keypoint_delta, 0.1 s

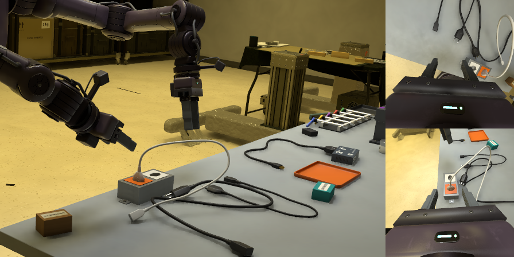R -130 366 1268, 48 54 69, 82 0 -57, 60. L 31 372 1500, 17 96 -24, -27 -18 -94, 60. Camera 1318, 2 25 97, 100 -9 0

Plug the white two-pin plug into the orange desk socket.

R501501500501499499501499499 L500500500
